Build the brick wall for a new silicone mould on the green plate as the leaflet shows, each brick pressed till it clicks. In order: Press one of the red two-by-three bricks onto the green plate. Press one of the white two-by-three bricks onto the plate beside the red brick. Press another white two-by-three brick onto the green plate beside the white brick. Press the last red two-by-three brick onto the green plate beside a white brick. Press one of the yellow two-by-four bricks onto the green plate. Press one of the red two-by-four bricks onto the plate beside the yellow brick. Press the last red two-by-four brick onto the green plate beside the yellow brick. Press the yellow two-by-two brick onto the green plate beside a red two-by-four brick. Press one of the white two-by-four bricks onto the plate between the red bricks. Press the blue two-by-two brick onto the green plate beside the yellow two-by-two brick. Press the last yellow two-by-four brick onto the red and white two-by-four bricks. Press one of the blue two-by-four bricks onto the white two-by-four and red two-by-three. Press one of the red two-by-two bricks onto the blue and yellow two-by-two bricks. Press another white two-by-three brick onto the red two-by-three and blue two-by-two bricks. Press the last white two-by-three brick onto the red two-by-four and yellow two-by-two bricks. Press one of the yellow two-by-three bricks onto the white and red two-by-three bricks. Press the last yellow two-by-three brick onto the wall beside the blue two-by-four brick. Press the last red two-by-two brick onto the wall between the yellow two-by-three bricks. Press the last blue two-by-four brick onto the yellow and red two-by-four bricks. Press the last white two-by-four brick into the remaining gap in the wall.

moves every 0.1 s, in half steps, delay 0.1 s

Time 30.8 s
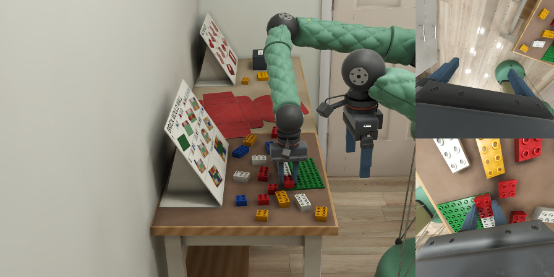C526 R548718619500600500400500498031e560625740 L573647517500600500499500600110e680644476

hold
R502512501
R502502501
hold
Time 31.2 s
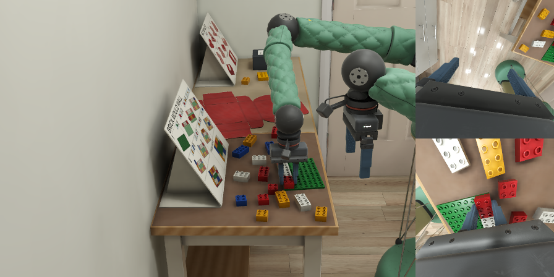C526 R548718619500600500400500498030e560626740 L573647517500600500499500600110e680644476

R503500502
hold
hold
R503500502500502500512
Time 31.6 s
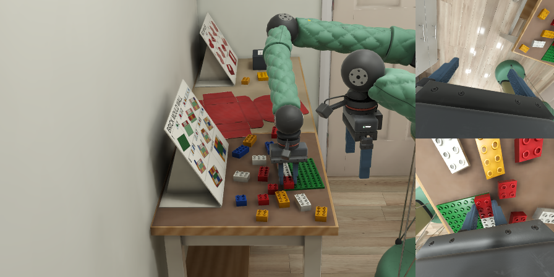C526 R548718619500600500400500498030e560625740 L573647517500600500498500600110e680644476

hold
hold
hold
R502494501
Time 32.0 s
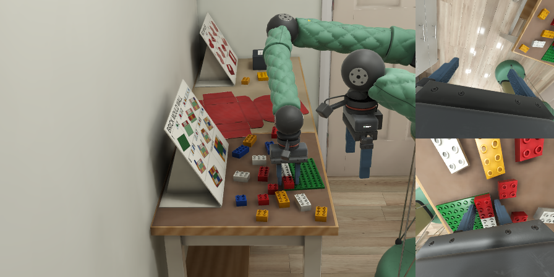C526 R548719619500600500400500499042e560626740 L573647517500600500498500600110e680644476

R501472498
R497454490500498500500e502484484
R488460460500494500500e499496456
R479482430500490500500e495514422
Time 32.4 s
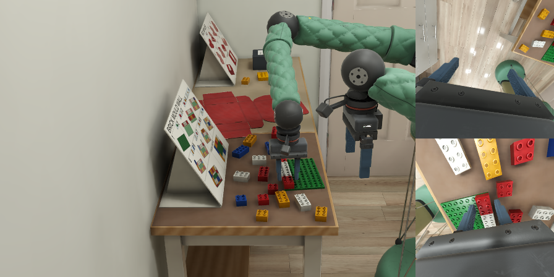C526 R547712615500600500400500497042e560622737 L573647517500600500498500600110e680644476

R473496415500488500500e495526404
R472500414500488500500e497530403
R480514441500492500500e499532428
R490526467
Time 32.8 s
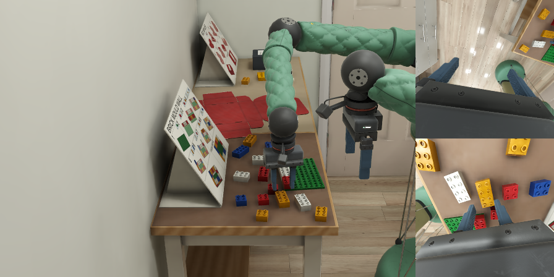C526 R541714599501600501401501489042e560626721 L572647516500600500499500600110e680644476

R497530490499498502500
R501528498
R500518503
hold
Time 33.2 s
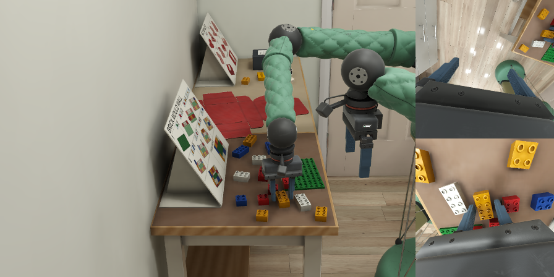C526 R541720597500600500401500489042e560630718 L573647517500600500499500600110e680644476

hold
R503496502
hold
hold
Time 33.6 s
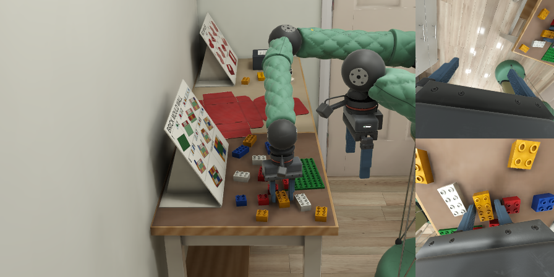C526 R541720597500600500401500489042e560630718 L573647517500600500498500600110e680644476

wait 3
R503496502500500500460
R503496502500500500460
R502496501500500500460
R502496501500500500490
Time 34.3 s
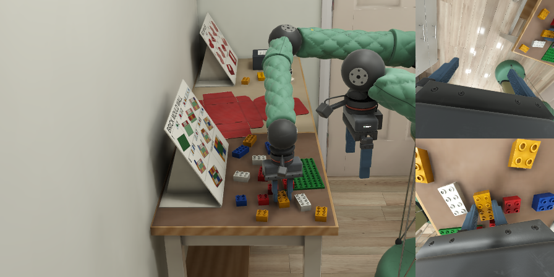C526 R541719597500600500401500489030e560630719 L573647517500600500498500600110e680644476

R507480508500500500490
R514454518499502502490
R530438542
R553446568500504500500
